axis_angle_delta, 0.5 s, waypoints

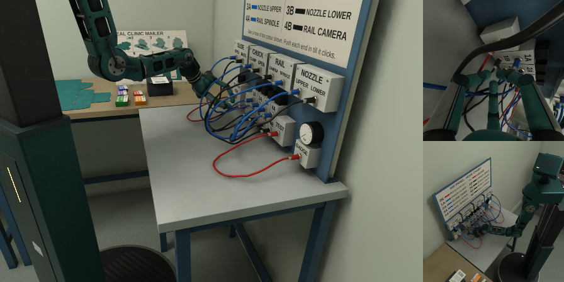R 508 -176 87, 38 -74 -55, -44 -67 60, 13, tips 0 -14 153, 13 7 152, -13 7 152. Base. Camera -360 -697 444, 73 50 -46, 57 -82 2

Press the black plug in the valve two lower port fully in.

position: 0.5 -1.6 -1.3; rotation: -0.70 0.40 0.59 3.9; gripper: 2.6; thumb: 0.0 -0.9 -0.1; index: 0.5 0.3 0.0; middle: -0.5 0.3 0.0
base: 0.0 0.0 0.0
